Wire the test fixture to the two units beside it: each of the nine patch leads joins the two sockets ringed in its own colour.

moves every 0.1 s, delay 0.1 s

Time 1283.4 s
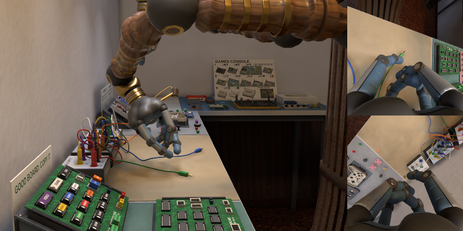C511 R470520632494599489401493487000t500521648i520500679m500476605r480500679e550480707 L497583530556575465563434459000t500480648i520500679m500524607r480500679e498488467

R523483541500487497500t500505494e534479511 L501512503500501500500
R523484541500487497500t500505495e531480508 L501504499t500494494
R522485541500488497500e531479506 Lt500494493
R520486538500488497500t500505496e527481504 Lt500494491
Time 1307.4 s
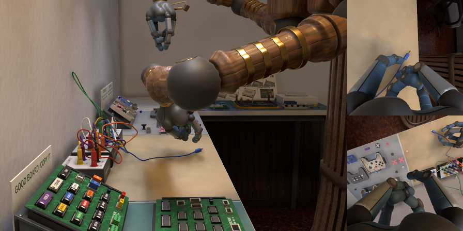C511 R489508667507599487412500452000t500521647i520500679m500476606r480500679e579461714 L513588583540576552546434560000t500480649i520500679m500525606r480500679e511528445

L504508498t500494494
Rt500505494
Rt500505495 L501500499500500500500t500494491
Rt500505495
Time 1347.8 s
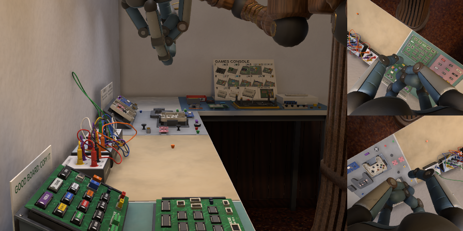C511 R489508667504599486406499466000t500520649i525500679m500475605r475500679e579465715 L495509451520593531597485480000t500480648i520500679m500524607r480500679e574463385

Rt500505495
Lt500494494
Lt500494495
hold
Rt500506493 Lt500494494
Rt500506493
Rt500506492 Lt500494491
hold
hold
Rt500505494
Rt500505495
Lt500494494
Lt500494495
hold
Lt500494494
hold
Rt500506493 Lt500494491
Rt500506493
hold
Lt500494493
hold
Rt500505494 Lt500494494
Rt500505495 Lt500494495
hold
Lt500494494
hold
Lt500494491
Rt500506493
Rt500506493
hold
hold
Lt500494494
Rt500505495 Lt500494495
hold
Lt500494494
hold
Rt500506493 Lt500494491
Rt500506493
Rt500506492
Lt500494493
Rt500506493
Lt500494494
Rt500505495 Lt500494495
hold
Lt500494494
hold
Lt500494491
Rt500506493
Rt500506493
hold
hold
Rt500505494 Lt500494494
Rt500505495 Lt500494495
hold
Lt500494494
hold
Rt500506493 Lt500494491
Rt500506493
Rt500506492
Lt500494493
Rt500506493
Lt500494494
Rt500505495 Lt500494495
hold
Lt500494494
hold
Lt500494491
Rt500506493
Rt500506493
Lt500494493
hold
Rt500505494 Lt500494494
Rt500505495 Lt500494495
hold
Lt500494494
Lt500494493
Rt500506493 Lt500494491
Rt500506493 Lt500494491
Rt500506492
hold
Rt500506493
Lt500494494
Rt500505495 Lt500494495
hold
hold
Lt500494494
Lt500494492
Lt500494491
Rt500506493
Rt500506492
Lt500494494
Rt500506493
Lt500494495
Rt500505495 Lt500494495
hold
Rt500505495
Lt500494491
Lt500494491
hold
Rt500506493
Rt500506492
Lt500494494
Lt500494495
Rt500506495
Lt500494494
Rt500505495
Lt500494491
hold
Rt500506493
Rt500506493 Lt500494493
Rt500506492
Lt500494494
Lt500494495
hold
Rt500505495 Lt500494494
Lt500494493
Rt500505495 Lt500494491
Lt500494491
hold
hold
Rt500506493
Rt500506493 Lt500494494
Lt500494495
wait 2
Rt500505495 Lt500494494
Lt500494492
Lt500494491
hold
Rt500506493
Rt500506493 Lt500494494
Rt500506492
Lt500494495
Rt500506493 Lt500494495
hold
Rt500505495
Lt500494491
Lt500494491
done
